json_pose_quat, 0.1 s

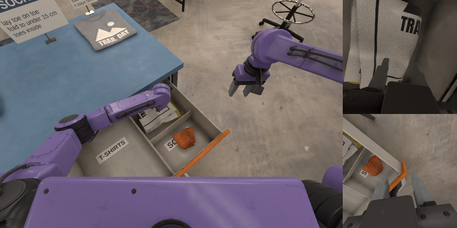R 452 -259 953, 0 0 -100, 0 -100 0, 46. L 535 89 705, 28 22 -93, 72 59 36, 44. Base. Head 0 63. Camera 113 0 1430, 45 0 -89, 0 -100 0
{"right": {"position": [0.452, -0.259, 0.953], "rotation": [0.001, 1.000, 0.000, 0.001], "gripper": 0.046}, "left": {"position": [0.535, 0.089, 0.705], "rotation": [0.081, 0.422, 0.888, 0.164], "gripper": 0.044}, "base": [0.000, 0.000, 0.000], "head": [0.000, 1.100]}

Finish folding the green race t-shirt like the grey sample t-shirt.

{"right": {"position": [0.451, -0.259, 0.953]}, "left": {"position": [0.518, 0.076, 0.739], "rotation": [0.067, 0.424, 0.892, 0.143]}}
